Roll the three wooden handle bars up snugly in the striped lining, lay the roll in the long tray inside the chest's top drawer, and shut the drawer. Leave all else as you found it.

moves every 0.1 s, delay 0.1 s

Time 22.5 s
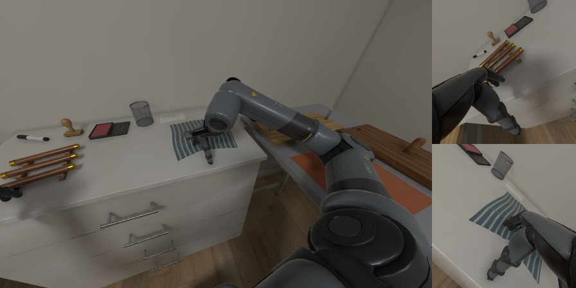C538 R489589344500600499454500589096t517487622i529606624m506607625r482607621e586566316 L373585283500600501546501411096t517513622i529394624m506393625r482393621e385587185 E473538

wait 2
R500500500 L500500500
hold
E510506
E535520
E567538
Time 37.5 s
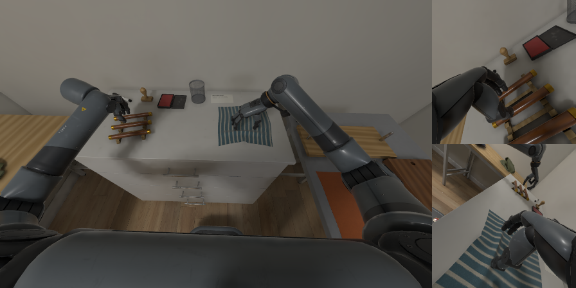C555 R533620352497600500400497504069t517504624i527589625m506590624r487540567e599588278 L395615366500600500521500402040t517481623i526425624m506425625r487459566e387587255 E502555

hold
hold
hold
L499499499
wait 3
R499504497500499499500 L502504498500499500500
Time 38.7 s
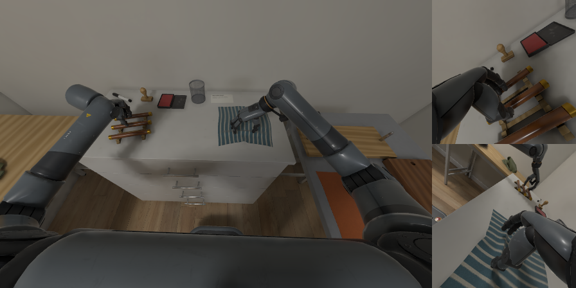C555 R532626349498600500400498502069t517504624i527589625m506590624r487540567e600590275 L397621363500600500522500403040t517481623i526425624m506425625r487459566e388590252 E502555

R499513494 L504518495
R499509497 L501513498
R500505498 L500507499t500497500i500502500m500503500
R500506494500500500500 L500504500500500500500t500495500i500504500m500505500
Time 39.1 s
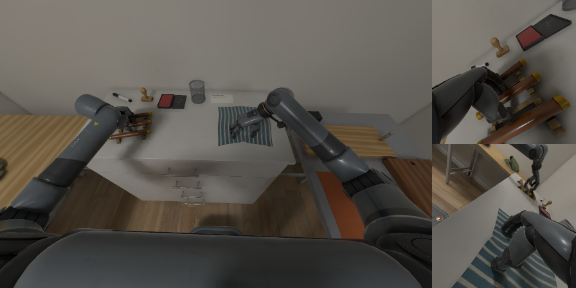C555 R532629347498600500400498502070t516503624i527589625m506590624r487540567e600591274 L398626362500600500522500403040t517481623i526425624m506425625r487459566e389592250 E502555

R500506489 Lm500505500
R500506482 Lt500496500i500504500m500505500
R500506476 L500504500t500496500i500504500m500505500
R500506473t503502500 Lt500496500i500504500m500505500
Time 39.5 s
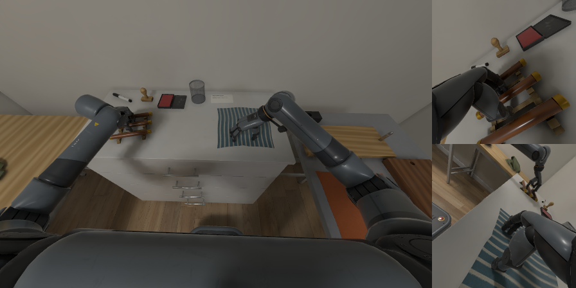C555 R532629340499600501400499502071t515502623i527590625m506590624r487540567e603593269 L398626362500600500523500403032t517478623i526429624m506432625r487459566e389592250 E502555

R500506473 Lt500496500i500504500m500505500
R500506473 Lt500495500i500504500m500505500
R500506472t504503501 Lt500495500i500504500m500500499
R499506472 Lt500494500i500504501m500499500
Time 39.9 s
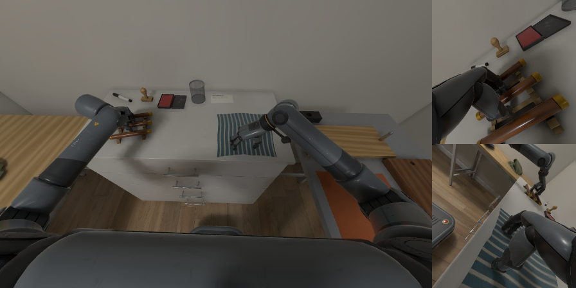C555 R532629329499600502400499502071t516502623i528590625m506590624r487540567e608593260 L398626362500600500522500403027t516478624i525434624m506435625r487459566e389592251 E502555

R499506472 Lt500493499i500504500
R500506476 Lt500492500i500501500
R500506481m500501501 Li500500499
R500506488t504504500 Lt501493500
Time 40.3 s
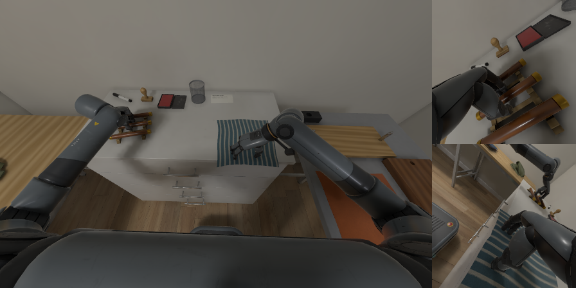C555 R531629319499600502400499502071t516502624i527590625m506590624r487540567e611593253 L398626362500600500523500403024t516475625i525435625m506434625r487459566e389592251 E502555

R500506494 Lt501491499
Lt501490499
Li500499500
Rm500499500 Lt501492499
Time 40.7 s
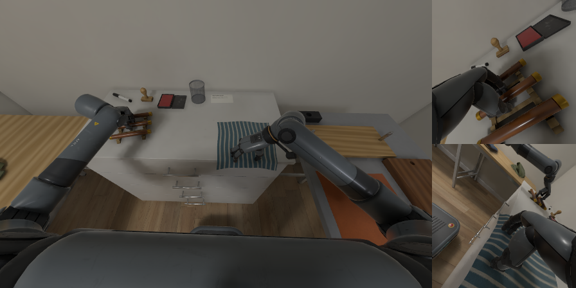C555 R531629317498600502400498502070t518503623i527590625m506591625r487540567e612593252 L398626362500600500523499403018t517469624i525435624m506434625r487459566e389592251 E502555

Rt502503501 Lt500497499i500501500m500502499
Lt500496498i500503499m500504498r500500499
Lt500492497i500505499m500506498r500500497
Lt501490497i500505499
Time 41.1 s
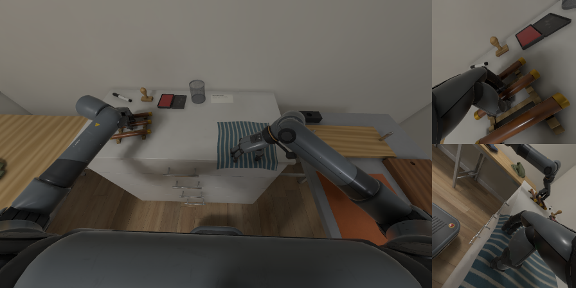C555 R531629317499600501400499502070t518503624i527590625m506590624r487540567e612593252 L398627362500600500523500403011t517464623i525436624m506437624r487459565e389592250 E502555

Rt500505500i500497500m500497500 L500498501t501493498r500500497
R501501499t499510500i499491500m500491500 L500493501i500503499r500500497
R502494500t499512500i499488500m500488500 L502487500t500499500i500503499m500501500
R506484502t500511500i499490500m500490500 L507479500r500500497
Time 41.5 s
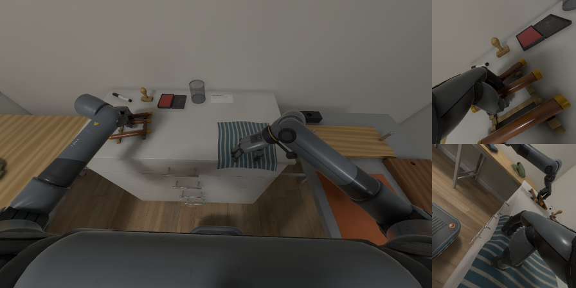C555 R532628316499600500400499502055t517511624i527582625m506582625r487540567e612593251 L398624362500600500523500403002t517458621i525439623m506440623r487459561e389591250 E502555

R514476505t500503500i500499500m500499500 L514475500500501500500t499499500m500501500
R527476510t500499500i500498500m500498500 L527478499t500498500r500499497
R538480514t500498500i500499500m500499500 L539485499500502500500i500502500m500501500e503499511
R544482517499500500500t500503500i500496500m500497500r500500499 L547490499500503500500t501496499r500499498
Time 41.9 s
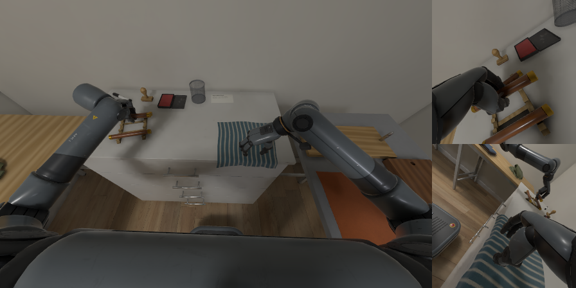C555 R543618321498600501400498502048t517513624i526578625m506578625r487540567e616587251 L409616362500600500521500402001t517458622i525440623m506441623r487458558e389590254 E502555

R547484518t500503500i500499500r500499500 L550492499500503500500m500502499r500499498
R548484518499500499500i500498500r500499500 L551494499500502500500t501496499
R548484518t500501500i500501500r500500501 L550494499500502500500i500502500
R546484517t500501500 L551493498500503500500m500501500
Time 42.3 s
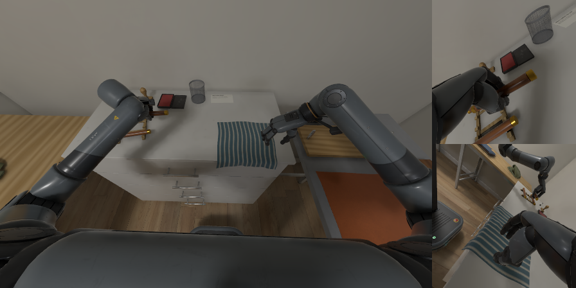C555 R563611329499600500400499502043t517516624i526576625m506577624r487540567e619581252 L431613361500600500517500401000t517456621i525441623m506442623r486457556e394593261 E502555

R541486515i500501500 L551493498500503500500t500498499
R530490511 L551493499500503500500i500503499m500501500
R519494507 L551494499500503499500m500502500
R509497503 L551495498500503499500
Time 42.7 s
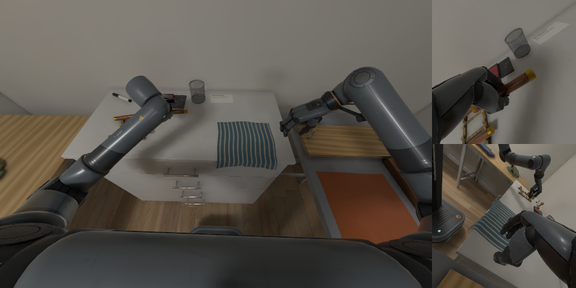C555 R577606334499600499400499502043t517517624i526577625m506576624r487540567e620578254 L454610361500600500513500401000t517456621i525442623m506443623r486457556e403595271 E502555

R502499501500500499500 L550497498500503500500e524501523
L550500498500503500500e525500522
L551503499500503500500t500497500e528501520
L551506498500503500500e530502518
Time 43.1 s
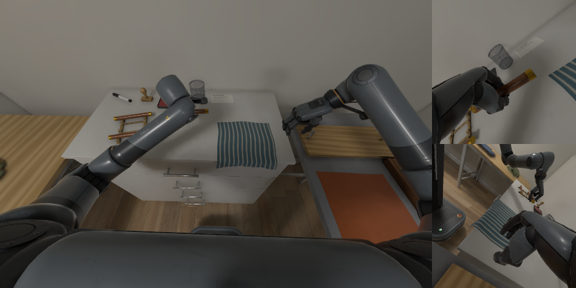C555 R578606334500600499400500502043t517517624i526577625m506576624r487540567e620577254 L476610360500600500509500400000t517456621i525442623m506444623r486457556e415596281 E502555

L551506498500503500500e530502516
L550507498501503499500t500496499i500503500e531501515
L550507498501503499500m500501500
L550507498500503500500i500504499
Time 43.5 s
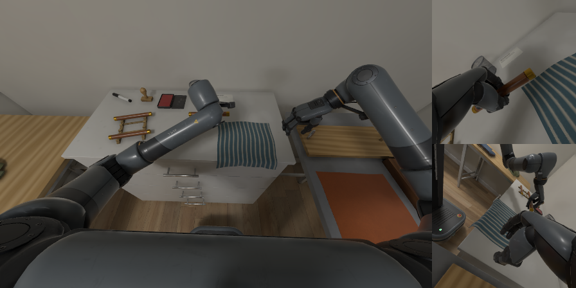C555 R578606334500600499400500502043t517517624i526577625m506576624r487540567e620577254 L499613360500600500504500400000t517455622i525442624m506444623r486457556e429596288 E502555

L550507498500503500500m500502499
L551507498
L550507498501502499500
L547508498501503499500t501495498e528486512
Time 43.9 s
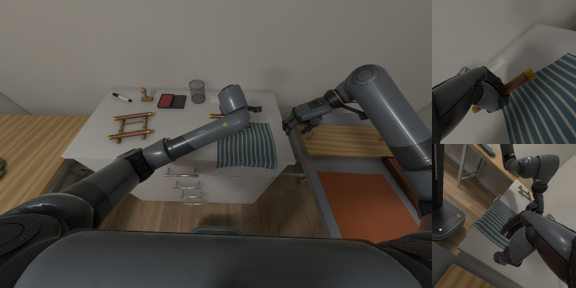C555 R578606334500600499400500502043t517517624i526577625m506576624r487540567e620577254 L521617359500600500501500400000t516455622i524443624m506444623r486457556e445595292 E502555

L541510499501503500500e522482513
L528514500e518490506
L517516499500501499500t501496499
L507514499
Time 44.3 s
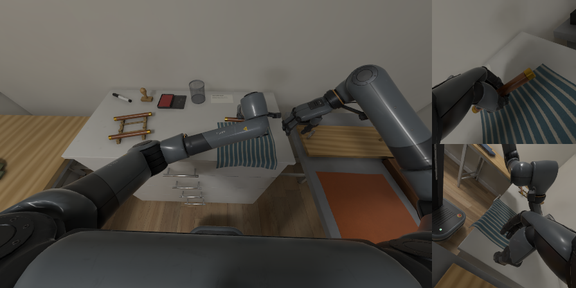C555 R578606334500600499400500502043t517517624i526577625m506576624r487540567e620577254 L535623359499600500498500400000t517455622i524442624m506444623r486457556e454590295 E502555

L501510500
hold
hold
L500500500
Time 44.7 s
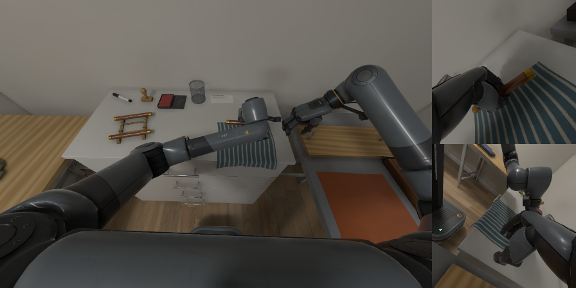C555 R578606334500600499400500502043t517517624i526577625m506576624r487540567e620577254 L535626359500600500498500400000t517455622i524442624m506444623r486457556e454591295 E502555

L500502499
L500504499
L500506499
L500507499
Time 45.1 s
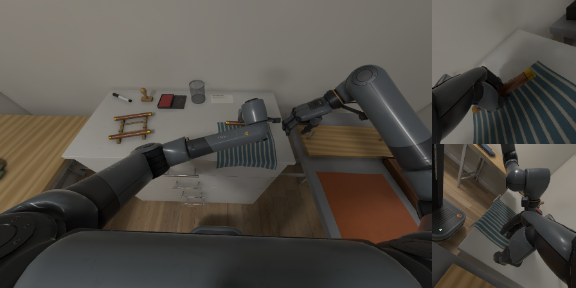C555 R578606334500600499400500502043t517517624i526577625m506576624r487540567e620577254 L535627359500600500498500400000t517455622i524442624m506444623r486457556e454592294 E502555

L500505499
L500503499t501497499i500503499m500501500
Lt500499500i500501500
Lt500501500i500499500m500499500
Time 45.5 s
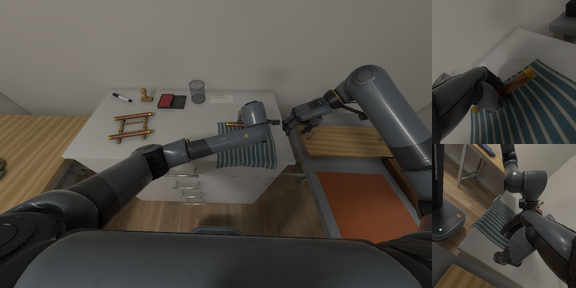C555 R578606334500600499400500502043t517517624i526577625m506576624r487540567e620577254 L535629359500600501498501400000t517456622i524442624m506444623r486457556e454592294 E502555

Lt500501500i500498500
Lt500502500i500498500m500497500
Lt500503500i500497500m500497500
Lt500509501i501493501m500494501r500501502
